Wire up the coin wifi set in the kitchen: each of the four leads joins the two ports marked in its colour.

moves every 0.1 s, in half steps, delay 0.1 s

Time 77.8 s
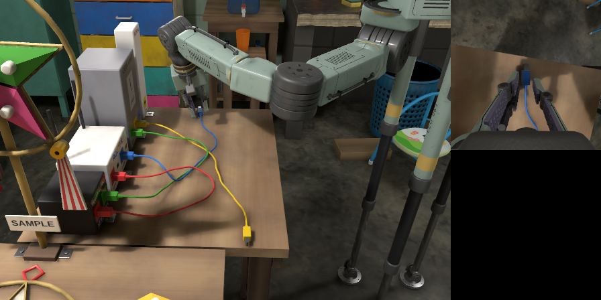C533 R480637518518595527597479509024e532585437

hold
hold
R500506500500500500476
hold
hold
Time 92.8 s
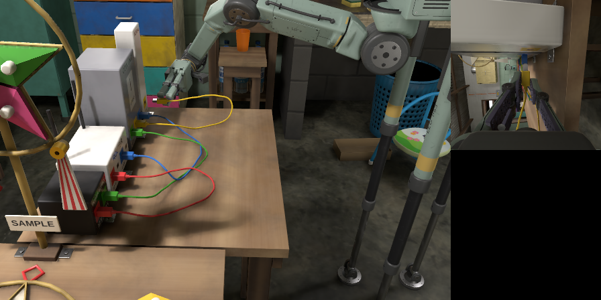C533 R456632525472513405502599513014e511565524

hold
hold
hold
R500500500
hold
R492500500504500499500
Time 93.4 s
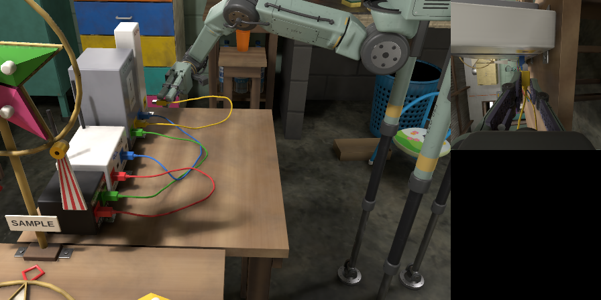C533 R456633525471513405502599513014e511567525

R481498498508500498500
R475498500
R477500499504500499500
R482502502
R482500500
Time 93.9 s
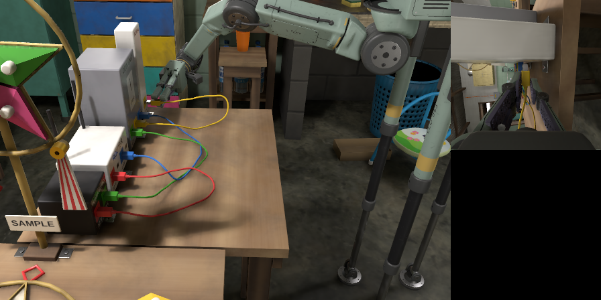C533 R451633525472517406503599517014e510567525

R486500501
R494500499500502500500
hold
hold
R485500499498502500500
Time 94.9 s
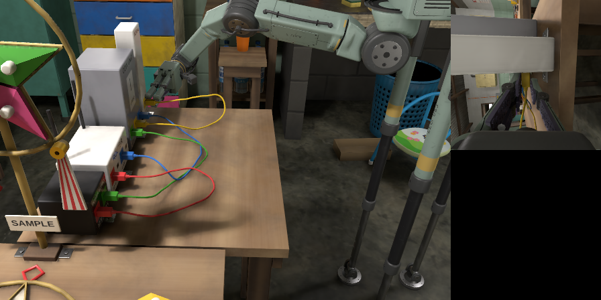C533 R447633525471515405503599514015e510572525

hold
R481502496
R489502497502504500500
R496502499501502498500
R498502499
R498502499500500498500
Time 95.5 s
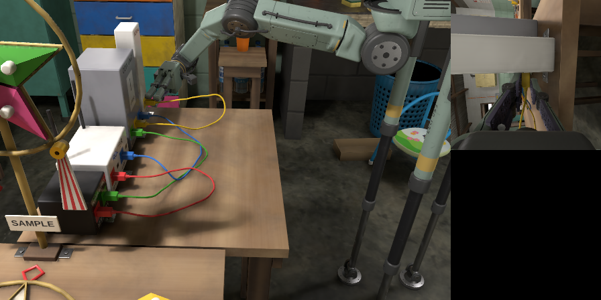C533 R447633525471515406503599514014e510572524

hold
hold
R498502499501500498510
R498502499501500498508
hold
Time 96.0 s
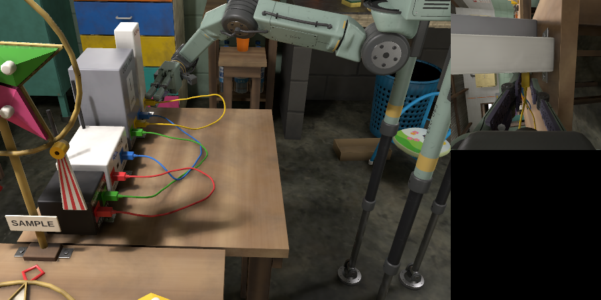C533 R447634526471515406503599515018e510572524

hold
hold
R501498498502500500500
R506496499504500501478
hold
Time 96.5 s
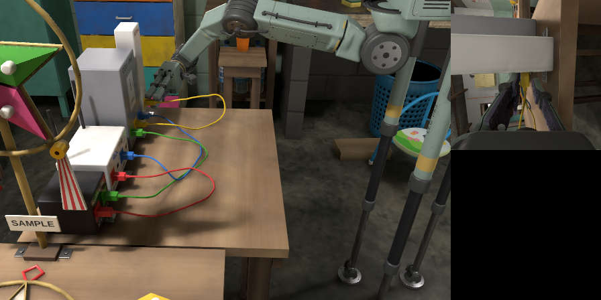C533 R448633525471516406504599516021e510572524

R504498501
hold
hold
hold
hold
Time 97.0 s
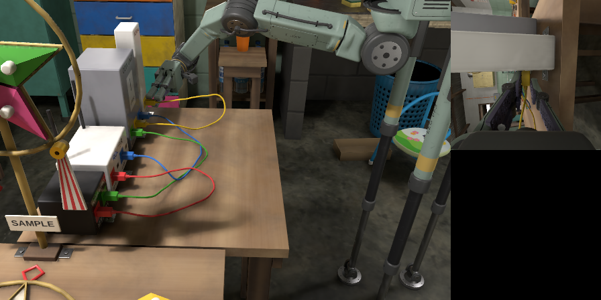C533 R448633525471517406503599517014e509570523

hold
R496500499498500499500
R487502499496502499500
R481502498494504501500
R475502498496508501500
R475500500498502500500
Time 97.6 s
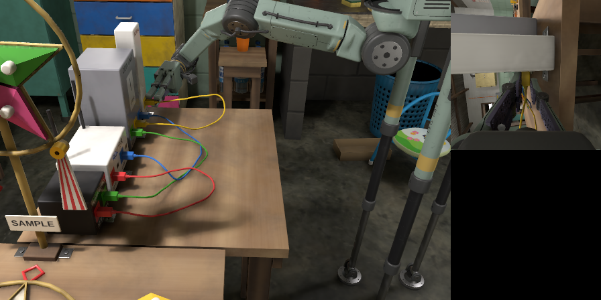C533 R448633525471515405504599514014e510572524

R476500502500498500500
R478500501502498500500
R478500501502504500500
R479500499502510500500
R479500497502516501500e502474489
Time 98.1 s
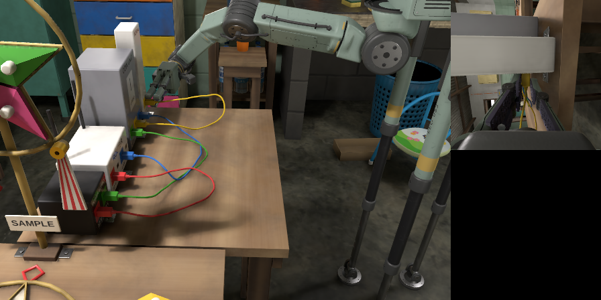C533 R447633525475513404503599512014e510575526

R480502495502522501500
R480502493502522501500
R480502495502516501500
hold
R477500499502504500500
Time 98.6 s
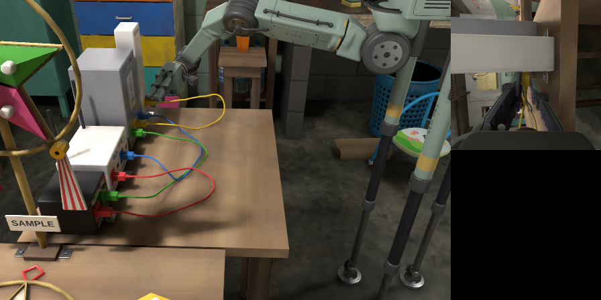C533 R447633525467513407503599513014e510571524

R480500501501498498500
R488500501500496498500
R496500501500496498500
R498500500
hold
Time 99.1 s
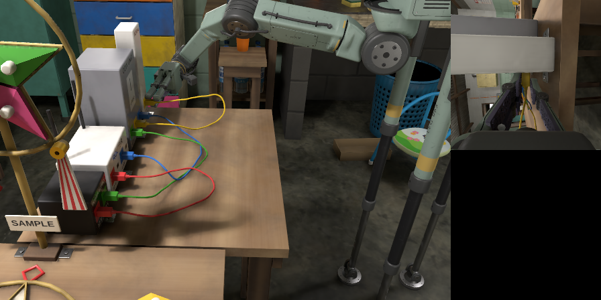C533 R447633525471513405503599513014e510572525

hold
R500500500
R502500500501498498510
hold
hold
R500500500500500498500
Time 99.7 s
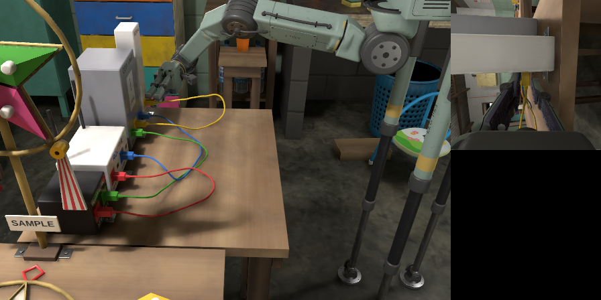C533 R448633525471514405504599513023e510572524

hold
hold
R507496521e506496517
R516488539e512488534
R524464541506500499500e513462521
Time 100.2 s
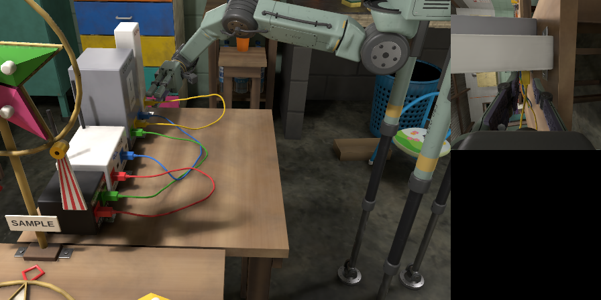C533 R449633528471514405504599513024e510572525

R533442525514500497500e513430493
R542434510524500496500e513410462
R546440503534500496540e515406443
R551444498544498495540e514412414
R552446495550498496540e519420399
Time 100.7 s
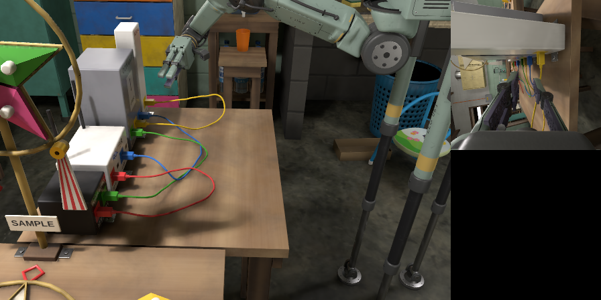C533 R458619533471533410507594532028e514555522

R553448491555498499540
R551454492554496501540e530440386
R550460492548496503500e524468385
R545464491542496504500e521486392
R539470491532496505500e518492415
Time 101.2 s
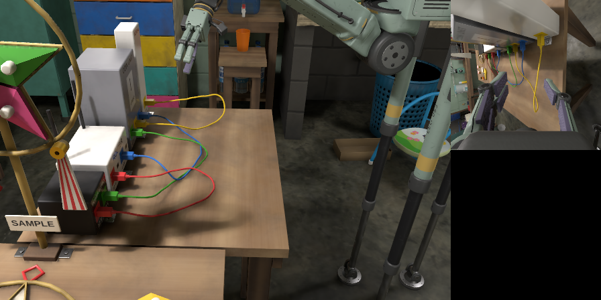C533 R472607531472569433506571570070e520538494

R533478492523496503500e512502437
R517490496513496501500e504508464
hold
R500500500
hold
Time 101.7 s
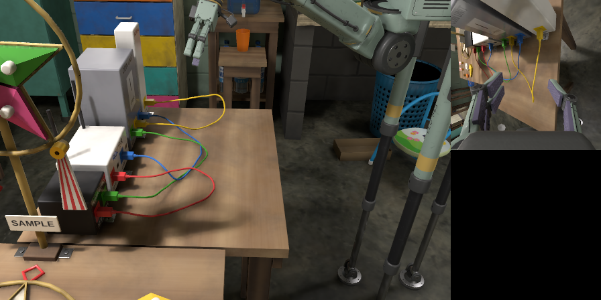C533 R477603530472577443503560580079e522537480

hold
hold
hold
hold
hold
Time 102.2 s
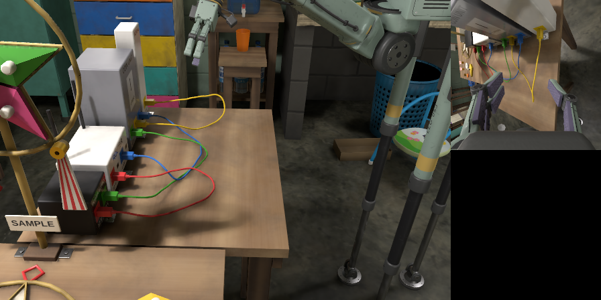C533 R477603530472577443503560580079e522537481

hold
hold
hold
hold
hold
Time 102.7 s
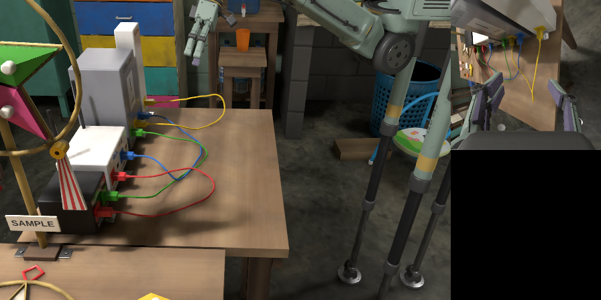C533 R477603530472577443503560580079e522537481

done
